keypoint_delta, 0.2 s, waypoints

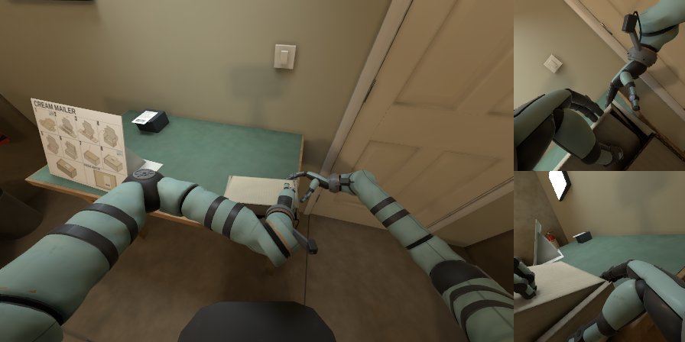R 132 489 353, -83 42 -36, -40 0 92, 81, tips 13 -11 103, 17 83 106, 3 90 105. L 89 448 270, 11 91 39, -23 41 -88, 51, tips 13 -8 104, 18 -70 105, 3 -71 105. Base. Head 0 40. Camera 555, 0 74 67, 100 0 0

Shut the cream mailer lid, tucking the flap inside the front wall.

R499500499497501510505501489t500500500i501490501m500500500 L500502502502494511496506486t500485499i500503500m501507499 B500500500
